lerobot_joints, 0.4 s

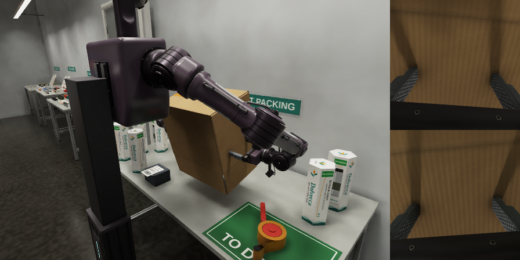R joints 32 54 -56 69 -64 68 -17, 433 -198 328, 0 100 -2, -97 -1 -26, 110. L joints 36 64 -75 83 -21 69 15, 420 184 330, 1 -100 -2, 97 1 26, 110. Torso joints 946. Base. Camera -332 -780 725, 62 72 -32, 75 -66 -3
{"right_j1.pos": 32.1, "right_j2.pos": 54.4, "right_j3.pos": -56.0, "right_j4.pos": 68.9, "right_j5.pos": -64.2, "right_j6.pos": 67.9, "right_j7.pos": -16.8, "right_grip.pos": 100, "left_j1.pos": 36.0, "left_j2.pos": 63.8, "left_j3.pos": -74.6, "left_j4.pos": 82.9, "left_j5.pos": -20.6, "left_j6.pos": 69.4, "left_j7.pos": 15.3, "left_grip.pos": 100, "t1.pos": 945.8, "forward.pos": 0.0, "left.pos": 0.0, "turn_left.pos": 0.0}

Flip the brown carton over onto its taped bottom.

{"right_j1.pos": 34.4, "right_j2.pos": 57.7, "right_j3.pos": -63.6, "right_j4.pos": 73.9, "right_j5.pos": -49.2, "right_j6.pos": 70.7, "right_j7.pos": -42.5, "right_grip.pos": 100, "left_j1.pos": 39.1, "left_j2.pos": 64.5, "left_j3.pos": -81.3, "left_j4.pos": 84.3, "left_j5.pos": -8.5, "left_j6.pos": 69.4, "left_j7.pos": -13.2, "left_grip.pos": 100, "t1.pos": 946.0, "forward.pos": 0.0, "left.pos": 0.1, "turn_left.pos": 0.0}
